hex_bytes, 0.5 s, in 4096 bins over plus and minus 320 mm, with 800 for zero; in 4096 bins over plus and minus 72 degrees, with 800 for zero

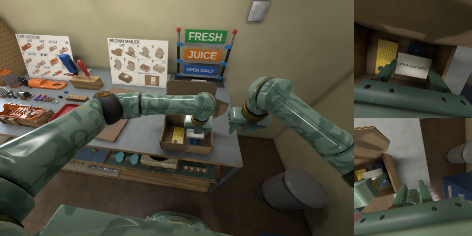R 235 405 272, 2 99 13, 99 0 -14, 30. L 88 490 324, 2 99 15, 99 0 -11, 82. Base. Head 8 50. Camera 1336, 0 77 64, 100 0 0

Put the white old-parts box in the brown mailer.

800800800800800800B937E87FF89E800800800584800800800800800
